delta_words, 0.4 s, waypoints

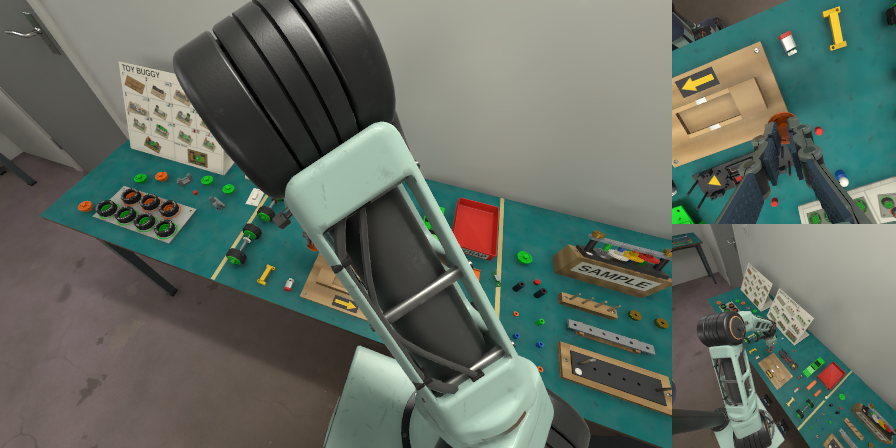R -57 633 391, -1 100 0, -90 -1 43, 12. Base. Camera 767, 0 82 57, 100 0 0

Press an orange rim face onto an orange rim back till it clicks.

R right 0 close 5 B500548500
